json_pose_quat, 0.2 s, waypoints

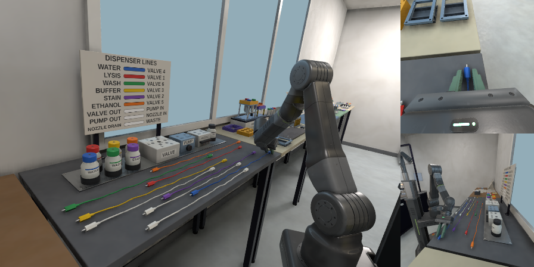R 207 -579 17, -33 -62 -71, -88 47 1, 23. Base. Camera 370 615 410, 19 -94 -28, -97 -22 9
{"arm": {"position": [0.207, -0.579, 0.017], "rotation": [0.330, 0.477, -0.791, 0.196], "gripper": 0.023}, "base": [0.000, 0.000, 0.000]}

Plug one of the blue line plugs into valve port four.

{"arm": {"gripper": 0.004}}
